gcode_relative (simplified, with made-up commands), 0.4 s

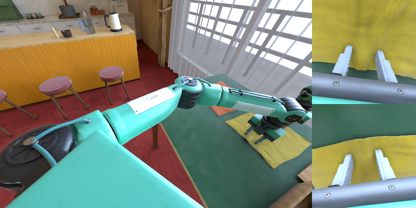R 791 -319 13, 0 0 -100, -54 -84 0, 41. L 612 -203 13, 1 -1 -100, -54 -84 0, 42. Base. Camera 122 43 532, 58 39 -72, 55 -83 0

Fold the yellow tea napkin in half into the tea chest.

T1 G91 G1 X0.2 Y0.7 Z-0.1 A0.3 B-0.2 C0.0 S30.8
T2 G91 G1 X0.3 Y-0.2 Z-0.1 A0.0 B0.0 C0.0 S30.6
